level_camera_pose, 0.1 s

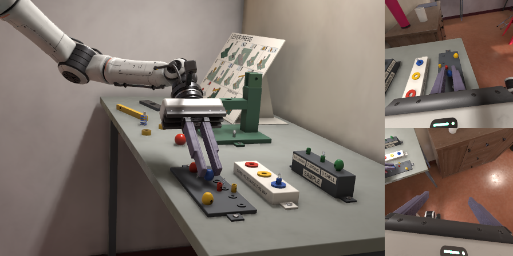R -236 6 432, 43 90 -4, -18 4 -98, 128. L 48 283 851, 26 57 -78, -95 0 -32, 19. Base. Camera 325, 1 24 97, 100 -6 0
R441502358543590496482504402128 L512571463526557422405500468019 B500500500

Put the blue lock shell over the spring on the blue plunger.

L518565461533557425409500459014
